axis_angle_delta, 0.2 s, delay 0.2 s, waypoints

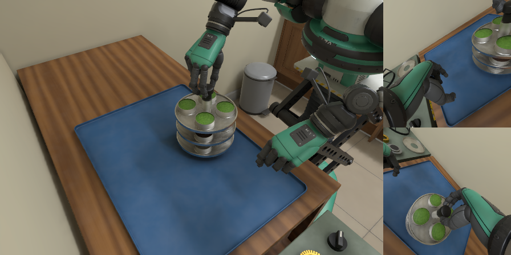R 530 -11 1026, -2 -1 -100, 91 41 -2, 29, tips 15 25 125, 24 69 125, 6 69 125, -10 42 57, -22 41 52. L 470 202 935, -1 -25 -97, -100 0 1, 31, tips 15 -15 124, 15 -79 125, 6 -43 74, -9 -40 66, -21 -39 60. Camera 814 461 1410, -32 -64 -69, -89 45 -1

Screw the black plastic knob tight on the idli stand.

right position: 0.1 0.0 0.0; rotation: -0.02 0.00 -1.00 28.0; gripper: 1.4; thumb: 0.1 1.4 -0.3; index: -0.1 -0.6 -0.1; middle: 0.0 -0.7 -0.1; ring: 0.0 0.0 0.0; little: 0.0 0.1 -0.1
left position: 0.0 -0.1 0.0; rotation: -0.96 -0.26 0.06 0.2; gripper: 3.2; thumb: 0.0 0.0 0.0; index: 0.0 0.0 0.0; middle: 0.0 0.0 -0.1; ring: 0.0 0.1 -0.1; little: -0.1 0.0 -0.1
